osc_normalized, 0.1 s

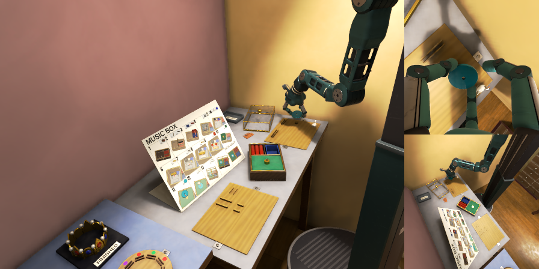R 462 -156 73, 16 -44 -88, -72 -67 20, 52, tips 0 -36 153, 26 15 150, -32 19 153. Base. Camera -433 956 734, 76 -44 -48, -54 -83 -10

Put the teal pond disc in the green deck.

[0.000, 0.000, 0.000, 0.000, 0.000, 0.000, 0.53, 0.000, 0.000, 0.000, 0.000, 0.000, 0.000, 0.000, 0.000, 0.000, 0.000, 0.000, 0.000]
